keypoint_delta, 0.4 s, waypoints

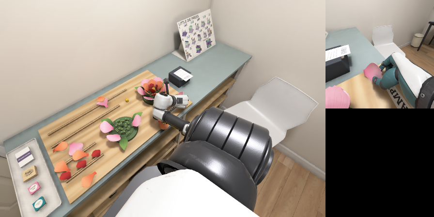R 116 656 574, 9 76 64, 100 -6 -7, 4, tips 20 26 124, 19 46 123, 6 44 65, -10 41 58, -21 40 53. Base. Head -53 53. Camera 691, 0 80 60, 100 0 0

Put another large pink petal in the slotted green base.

R501494500507501500498501500t497517496i501486494m500501498r499501499l500501499 B500500500
